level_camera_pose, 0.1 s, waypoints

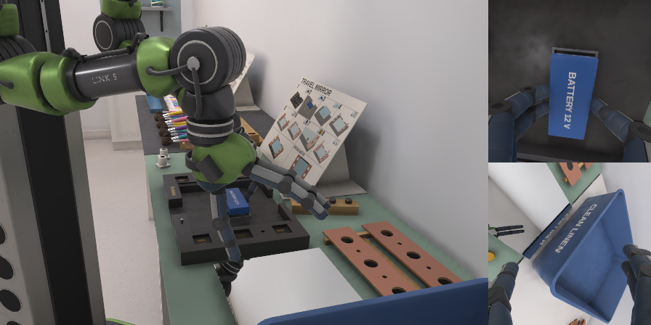R 46 282 470, 61 76 -20, 73 -64 -24, 126, tips 0 -75 146, 12 74 147, -12 74 147. L -12 461 919, -7 100 -1, 96 7 27, 44, tips 0 31 145, 12 -30 147, -12 -30 147. Base. Camera 505, 1 37 93, 100 -3 0
R511571368561576480573436476126t500500500i500500500m500500500 L497615480493600499596507527044t500500500i500500500m500500500 B500500500

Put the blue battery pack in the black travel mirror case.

R512571368561577480573436476126 L497617479493600499596507527030t500481495i500516496m500516496 B500500499
